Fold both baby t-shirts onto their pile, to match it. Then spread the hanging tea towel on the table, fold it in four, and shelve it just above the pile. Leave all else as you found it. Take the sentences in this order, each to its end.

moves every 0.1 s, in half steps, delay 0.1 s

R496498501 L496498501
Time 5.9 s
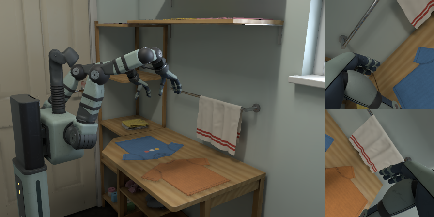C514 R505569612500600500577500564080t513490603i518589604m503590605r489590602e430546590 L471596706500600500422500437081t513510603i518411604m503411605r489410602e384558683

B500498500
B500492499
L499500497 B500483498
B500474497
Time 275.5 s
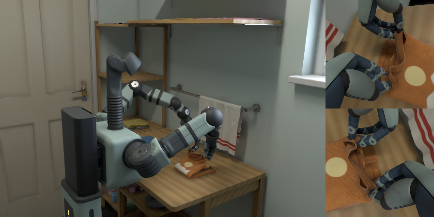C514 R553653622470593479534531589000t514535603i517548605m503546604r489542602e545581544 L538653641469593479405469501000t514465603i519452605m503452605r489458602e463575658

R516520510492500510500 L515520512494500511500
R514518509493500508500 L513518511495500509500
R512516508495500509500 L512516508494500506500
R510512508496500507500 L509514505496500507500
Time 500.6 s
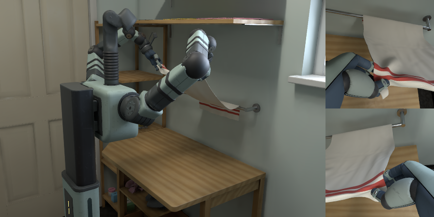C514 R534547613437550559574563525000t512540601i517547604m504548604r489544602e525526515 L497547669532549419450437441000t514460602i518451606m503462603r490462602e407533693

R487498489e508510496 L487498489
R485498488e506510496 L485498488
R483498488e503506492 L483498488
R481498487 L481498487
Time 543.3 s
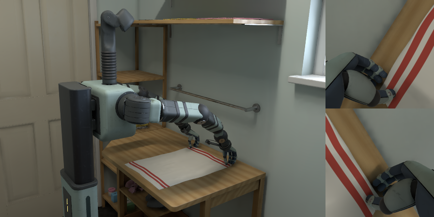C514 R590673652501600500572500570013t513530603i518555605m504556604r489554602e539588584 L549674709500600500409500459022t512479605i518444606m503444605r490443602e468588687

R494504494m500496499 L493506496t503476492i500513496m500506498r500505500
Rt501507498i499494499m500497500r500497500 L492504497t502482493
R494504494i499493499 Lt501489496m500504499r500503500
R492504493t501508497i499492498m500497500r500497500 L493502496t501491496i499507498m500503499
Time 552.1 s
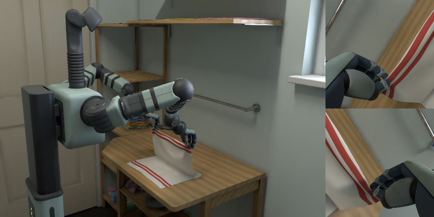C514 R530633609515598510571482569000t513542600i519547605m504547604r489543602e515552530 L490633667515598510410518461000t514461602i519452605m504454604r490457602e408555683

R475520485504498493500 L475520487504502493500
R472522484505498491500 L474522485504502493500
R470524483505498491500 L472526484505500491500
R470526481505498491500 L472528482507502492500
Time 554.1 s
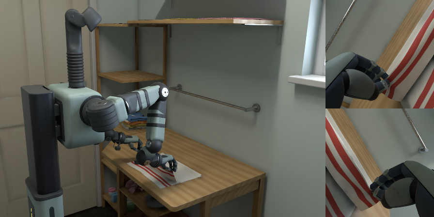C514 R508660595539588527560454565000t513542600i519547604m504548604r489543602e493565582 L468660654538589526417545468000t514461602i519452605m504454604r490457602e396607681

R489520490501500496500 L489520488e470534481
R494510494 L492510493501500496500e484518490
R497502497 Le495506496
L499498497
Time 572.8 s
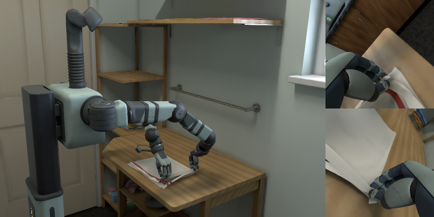C514 R539666618502600498456503590000t514536603i519547605m504546604r490543602e510579561 L500666592501600498438502578000t514462601i518450605m503452604r489454603e437608657

R486466516497500497500 L486466516497500497500
R483464519495500496500m500495498 L483466519494500498500
R481462523495500496500 L481462523495500496500
R480462527495500496500 L478462526495500496500
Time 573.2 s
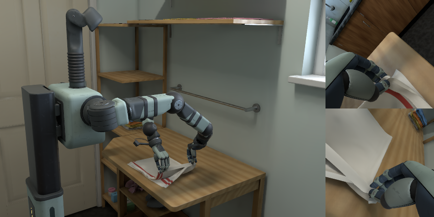C514 R537659622504600495456506590000t514537603i519547605m504545604r490542602e508570565 L498659596503600495438505578000t514462601i518449605m503452604r489455603e433607662

R478464528495500496500 L478466528495502496500
R477466530495500496500 L477468530494502498500
R477470530495500496500 L477470530494500498500
R477474530495500496500 L477474530495500496500e466500526
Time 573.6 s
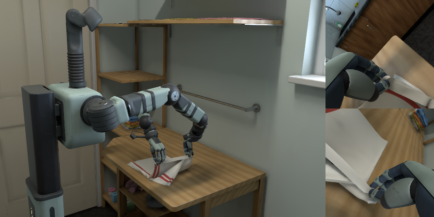C514 R533652628506599491456511589000t514537603i519547605m503545604r490542602e504563570 L494651602505600492439510578000t514462601i518449605m503452604r489455603e428604669

R477478530495500496500 L478480528493500496500
R477480530493500496500 L476484528493500496500
R478482528495500496500 L478484528495500496500
R478486528495500496500 L478486528495500496500
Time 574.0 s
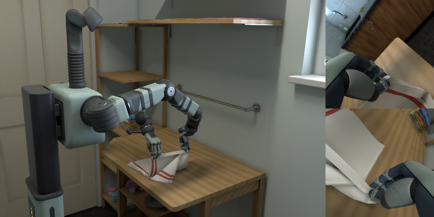C514 R528647635509599486456516588000t514537603i519547605m503545604r490542602e500560574 L489647608509599487439515578000t514462601i518449605m503452604r489455603e420603675

R480488527495500496500 L481488525494500498500
R481490523497500497500 L481492523496500499500
R483492519497500497500 L483494519497500497500
R489494513 L487496513
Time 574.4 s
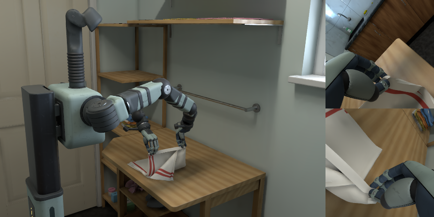C514 R524645640511598483457520588000t514537603i519547605m503545604r490542602e496559578 L485645614511598484439519577000t514462601i518449605m503452604r489455603e413602679

R494496506
L498498499
hold
hold
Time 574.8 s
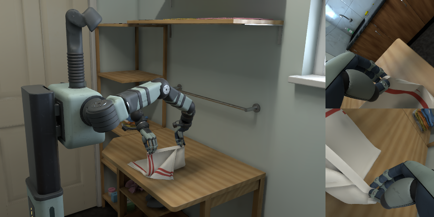C514 R523645642512598483457521588000t514537603i519547605m503545604r490542602e494559580 L484645615511598483439520577000t514462601i518449605m503452604r489455603e410602680

hold
R495498502498500499500 L495498502498500499500
R491498508 L490500509496500499500
R485500512497500497500 L487500514497500497500e475508504
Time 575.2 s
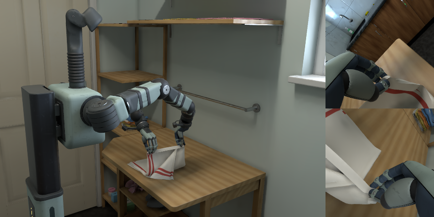C514 R523645643512598482457522588000t514537603i519547605m503545604r490542602e494559580 L484645616511598482439521577000t514462601i518449605m503452604r489455603e409602680

R484500516497500497500 L486500516495500496500
R484500516495500496500 L486500516495500496500
R485500514 L488500517495500496500
R487498513497500497500 L488500515
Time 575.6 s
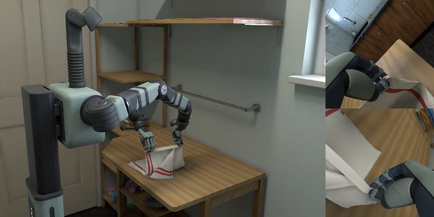C514 R520645646514597479458525587000t514537603i519547605m503545604r490542602e492560582 L481645620514597479440525576000t514462601i518449605m503452604r489455603e404603682

R489498509 L492500512496500499500
R492498504498500499500 L494498504
hold
hold
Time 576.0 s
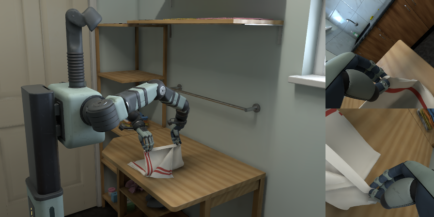C514 R518645648515596477458527587000t514537603i519547605m503545604r490542602e490561584 L480645622515596477440527575000t514462601i518449605m503452604r489455603e400603683

hold
L499500497501498498500
hold
R500498494 L499498497500500500500
hold
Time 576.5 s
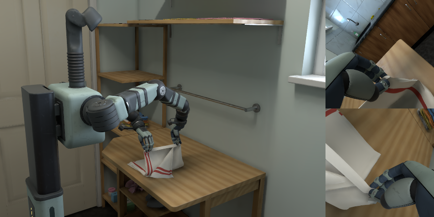C514 R518645648515596477458527587000t514537603i519547605m503545604r490542602e490561584 L480645622516596477440528575000t514462601i518449605m503452604r489455603e399603683

hold
hold
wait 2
R500500494 L499500496 B501501500
R499500491 L499500491 B501502500
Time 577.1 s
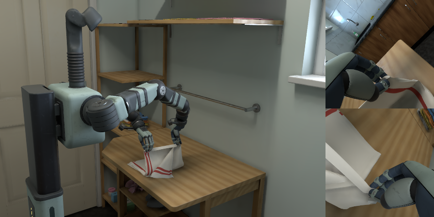C514 R519645648515596477458527587000t514537603i519547605m503545604r490542602e490561584 L480645622515596477440528575000t514462601i518449605m503452604r489455603e399603683

R500498487 L500500487 B502504500
R501498485 L501498485 B503505500
R500498483 L499498485 B504506500
R500498481 L500498483 B504507500
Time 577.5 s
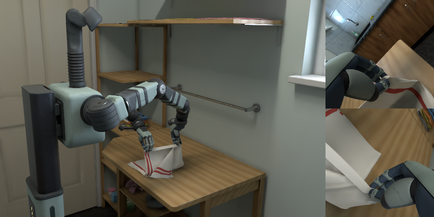C514 R519645647515596477458527587000t514537603i519547605m503545604r490542602e490560585 L480645622515596477440528575000t514462601i518449605m503452604r489455603e400603684

R501498477 L501500479 B504508500
R500498475 L502498475 B505509500
R499498472 L501498473 B506511500
R502498471 L501498473e516512491 B507512500
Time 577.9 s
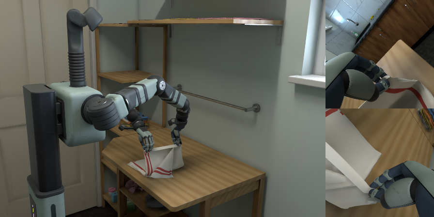C514 R519645647515596477458527587000t514537603i519547605m503545604r490542602e490556588 L480645622515596477440528575000t514462601i518449605m503452604r489455603e402604687

R502498471 L500500470 B507512501
R500498468 L500500468 B507512501
R502498465 L501498466 B507513500
R502498463 L502498465 B508514500
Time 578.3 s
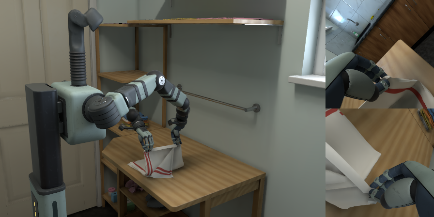C514 R519645648515596477458527586000t514537603i519547605m503545604r490542602e489552592 L480645622515596477440528575000t514462601i518449605m503452604r489455603e404606691

R502498463 L502498465 B508515500
R502498465 L502498465 B508515500
R502498465 L502500465 B508515500
R500498462 L500500462 B509515501
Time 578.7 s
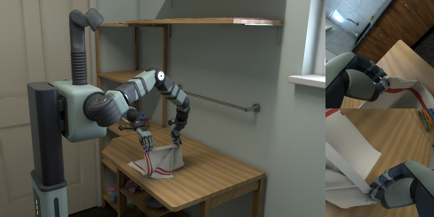C514 R519645647515596477458527587000t514537603i519547605m503545604r490542602e489548597 L480645622515596477440528575000t514462601i518449605m503452604r489455603e408607696

R501498460 L500498462e521514482 B509515500
R502500463 L502498465 B509514500
R502500465 L502500465 B508514500
R500498464 L502500465 B508514501
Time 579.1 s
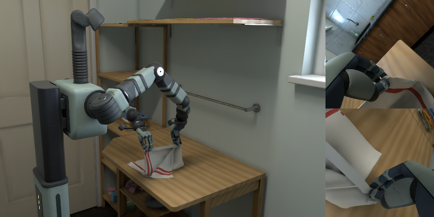C514 R519645647515596477458527587000t514537603i519547605m503545604r490542602e489545603 L480645622515596477440528575000t514462601i518449605m503452604r489455603e412610700

R499498466 L501498466 B508514500
R500498468 L500498468 B508513500
R502498469498502499500 L502498471 B507513500
R502498469 L502498471 B506512500
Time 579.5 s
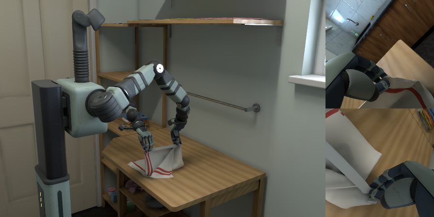C514 R518645647515596477458527586000t514537603i519547605m503545604r490542602e488542607 L480645622515596477440528575000t514462601i518449605m503452604r489455603e415611704

R499498472500500500500 L499498472 B506511500
R498498476 L498500474 B506510500
R501498477 L501500477e513510486 B505509500
R503500480 L502500482e511510487 B504508500
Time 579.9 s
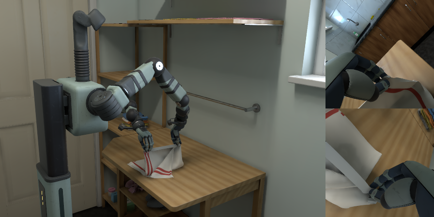C514 R518645647515596477458527587000t514537603i519547605m503545604r490542602e488540611 L480645622515596477440528575000t514462601i518449605m503452604r489455603e418612706

R500500481 L500498483 B504507501
R499498485 L499498485 B504506500
R498498489 L498498489501502498500 B503504500
R499498491 L499500491 B502503500
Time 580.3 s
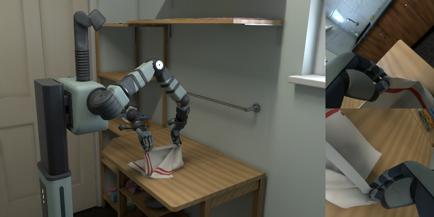C514 R518645647515596477458527586000t514537603i519547605m503545604r490542602e488539614 L480645622515596477440527575000t514462601i518449605m503452604r489455603e420613707

hold
hold
hold
hold
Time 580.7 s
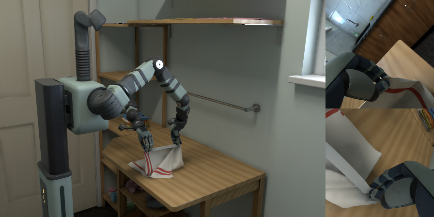C514 R519645647515596477458527587000t514537603i519547605m503545604r490542602e488539614 L480645622516596477441528576000t514462601i518449605m503452604r489455603e421613708

R494502506499500497500 L494502506498500499500
R486506516495500496500 L488506515495500496500
R481510523493500496500e490508518 L484510522493500496500
R478512526491500495500e494508513 L481510525491500495500
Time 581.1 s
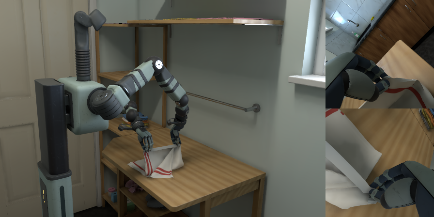C514 R518646648516596476458529586000t514537603i519547605m503545604r490542602e487539616 L479646623517596476441529575000t514462601i518449605m503452604r489455603e418614709

R478514526492500493500e494508513 L479514524492500493500
R478516526492500493500e491510514 L479518524492500493500
R478518528490500492500e492516516 L480518527490500492500
R478520528490500492500e491520520 L480520529489500494500
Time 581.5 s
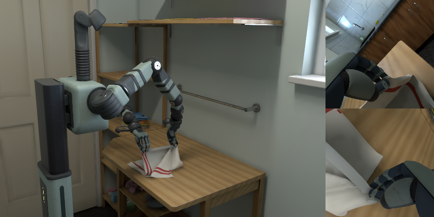C514 R514649654520593470460536584000t514537603i519547605m503545604r490542602e485541619 L475649628521593470442536573000t514462601i518449605m503452604r489455603e407617713

R480520529490500492500e493522521 L480522529489500494500
R480522529490500492500e493526521 L480524527490500492500
R480526527490500492500e495530520 L481526525490500492500
R481526525492498493500e495532520 L481526523489500494500
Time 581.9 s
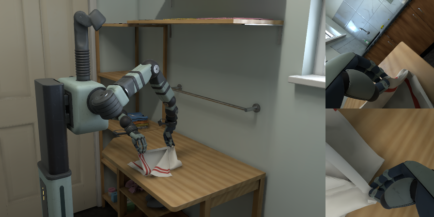C514 R509654660525589463462545581000t514537603i519547605m503545604r490542602e483545623 L471654635525589463444545570000t514462601i518449605m503452604r489455603e394619716

R482526521492498493500e495532520 L482526521489500494500
R483526519492500493500e498534518 L485528520491500495500
R485526518492500493500e499536516 L486528516493500496500
R488524515493500496500e497536516 L487526514493500496500
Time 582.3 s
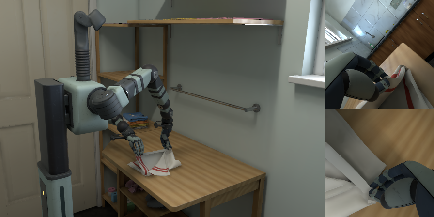C514 R506659666529585457464552578000t514537603i519547605m503545604r490542602e482551627 L468659640529585457446552566000t514462601i518449605m503452604r489455603e385620716

R490522511495500496500e498532512 L489522513493500496500
R490516509495500496500e497526509 L490516509495500496500
R494510504 L494510504
hold
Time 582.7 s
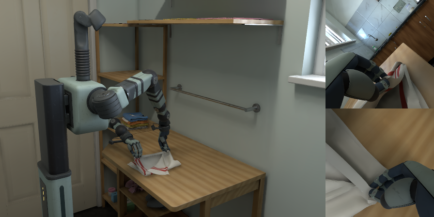C514 R504664668532583453466556576000t514537603i519547605m503545604r490542602e481557630 L466664643532582453448557564000t514462601i518449605m503452604r489455603e381621716

hold
hold
hold
hold
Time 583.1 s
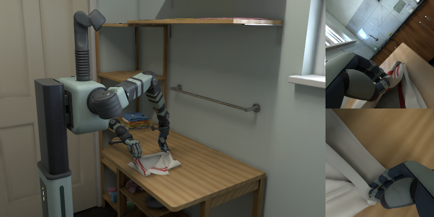C514 R503665669532582452466557575000t514537603i519547605m503545604r490542602e481558630 L465665643532582453448557564000t514462601i518449605m503452604r489455603e381621716

R500498500 L502500494
hold
hold
L499498497
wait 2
Re515508493
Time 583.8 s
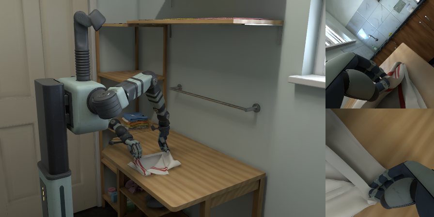C514 R504665669532582452466557575000t514537603i519547605m503545604r490542602e481558630 L466664643532582453448557564000t514462601i518449605m503452604r489455603e381621716

Re531516483
R499500496e537522479
Re534526480
Re532530481
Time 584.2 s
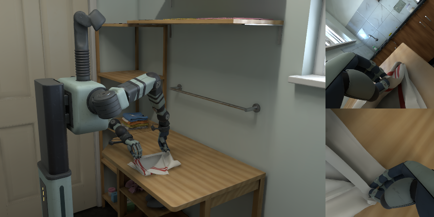C514 R504665669532582453466557575000t514537603i519547605m503545604r490542602e486560627 L466665643532582453448557564000t514462601i518449605m503452604r489455603e381621716

R497498497e529534483
R497500497498498499500e524536485
Ri498488495e522540486
Re522542484
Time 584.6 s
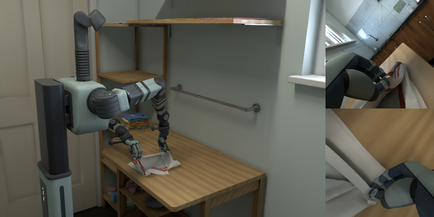C514 R504665669532582453466557575000t514537603i519547605m503545604r490542602e492566623 L466664643532582453448557564000t514462601i518449605m503452604r489455603e381621716

Re517542487
R496500499e511538493 L498500499
R496500501498500499500e499526504 L497502503499500497500
R493504502497500497500 L494506504497500497500
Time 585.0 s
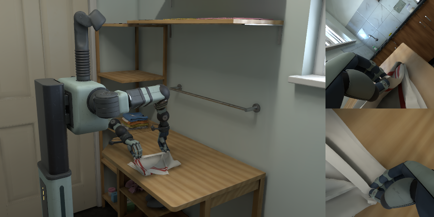C514 R504665669532582453466557575000t514537603i518547605m503545604r490542602e496574619 L466664643532582453448557564000t514462601i518449605m503452604r489455603e381621716

R492504506 L494506506497498497500
R492506506497500497500 L492506506497498497500
R496504505 L494506506497500497500
R494504504496500499500 L494506506
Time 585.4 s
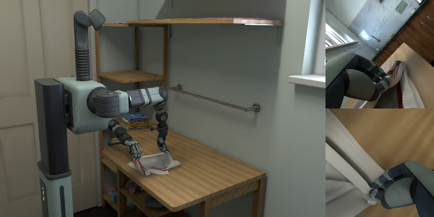C514 R503666671534580451467559574000t514537603i518547605m503545604r490542602e494576622 L464666644534580451449560562000t514462601i518449605m503452604r489455603e379621716

R494504504497500497500 L494506506496500499500
R494504504497500497500 L494506506494500498500
R494504504497500497500 L494506506497500497500
R494504506 L494506504499500497500
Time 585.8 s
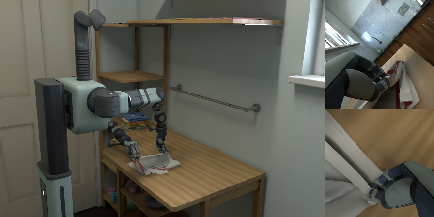C514 R502667672535578449468561572000t514537603i518547605m503545604r490542602e490577625 L463667646535578449450562560000t514462601i518449605m503452604r489455603e378621716

R494504506 L494506504
R494504504 L494504506498500499500
R494502504499500497500 L494504506
R494502506 L494504506498500499500
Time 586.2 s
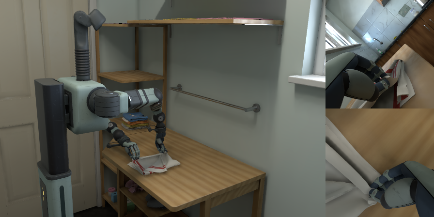C514 R500668674535578448468562571000t514537603i518547605m503545604r490542602e488579627 L462669648536577448451563560000t514462601i518449605m503452604r489455603e376620716

R492502506 L494504504
R495500502 L495504502
R498498499500500500500
hold
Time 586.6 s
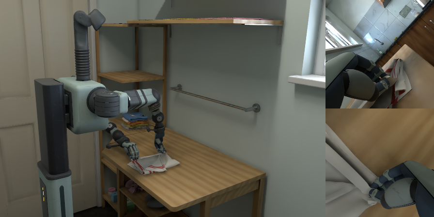C514 R499669675536577447469563571000t514537603i518547605m503545604r490542602e485580629 L461670649536576447451564559000t514462601i518449605m503452604r489455603e376620716

hold
R499498497503500503500 L498496499504500501500t501489495
R499494497507500504500t501510496i499492497m500498499r500502500 L497496501507500504500t500491496i499512496m500504499
R498494499509500505500t499498500i499500499m500504500r500508500 L499496502511500506500t500495498i500509497m500502499r500498500
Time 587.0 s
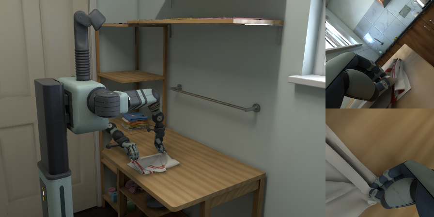C514 R499669675536577448468563571000t514537603i518547605m503545604r490542602e485580629 L461670649536577448451564560000t514462601i518449605m503452604r489455603e375620716

R496498499508500507500t499493502i499502500m500504501r500507500 L500496500511500506500t499504501i500503499m500499500r500495500e503498503
R496500499508500507500t499489502i500506500m500508501r500508500 L497498501509500505500t499513503i500496500m500493501r500490500
R496500501510500508500t499491502i500503501m500504501r500503500 L496498501508500507500t498511503i500499500m500497501r500495500
R496500501512500508500t500493501i500505501m500505501r500505500 L497498501512500508500t499512503i500495501m500494501r500494500
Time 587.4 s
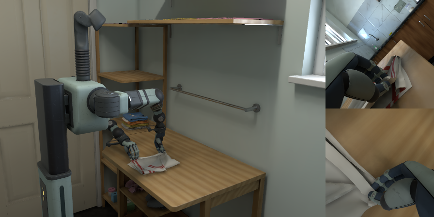C514 R499668676532582452466557575005t513531604i517549605m503549605r490549602e490579626 L461669650533582453448557564004t513466602i518450605m503450605r489451603e375619717

R496500499514500509500t500498500i500501500m500501500r500502500 L497498501514500509500t500504501i500498500m500499500r500498500
R496500499514500509500t500496500i500504500m500504500r500505500 L497498501516502510500t500505500i500495500m500495500r500495500
R496500501516500510500t500500499i500500499m500500499r500501500 L495498502516500510500t500499500i500500499m501500500r500500499
R495500502515500512500t500497500i500503500m500503500r500504500 L495498502514500509500t500503500i500497500m500497500r500497500
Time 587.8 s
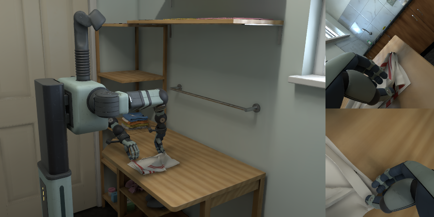C514 R498669677527588460463547580015t513525605i518553605m503553605r489553602e495579621 L460669651527588461445547569018t513476605i518446605m503446605r489445603e377617719

R495498502513500511500t500494500i500506500m500506500r500506500 L494500504514500509500t500505500i500495500m500495500r500495500
R494498504512500508500t500492500i500508500m500508500r500508500 L496500505512500508500t500506500i500493501m500494500r500493500
R494500506511500506500t500494500i500506500m500506500 L494500506512500508500i500495500
R493502508511500506500r500503500 L493500508511500506500
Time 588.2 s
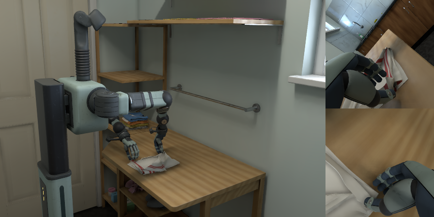C514 R497669679521593469460537584026t512520605i518559605m503559605r489559602e499580616 L459670653521593470442537573028t512481605i518441605m503441605r489440602e379615720

R491502508510500508500 L492500510511500506500
R489502509510500508500 L492502510510500508500
R490502509510500508500 L490502509510500508500
R490502509510500508500 L490502511510500508500
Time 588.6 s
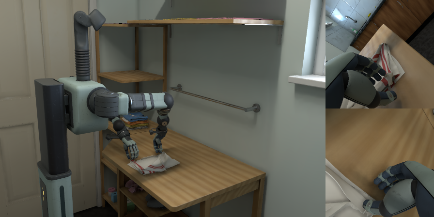C514 R495669681516596476458528586032t512517604i518562605m503562605r489562602e501581613 L457670656516596477440528575032t512482605i518438605m504439605r489438602e380613722

R490500511511500506500 L490500511511500506500e501496503
R491488508509502505500 L492488510509500505500e501494504
R496474505507502504500 L496476507505498504500
R501466503505504504500e508492488 L499468504505496504500
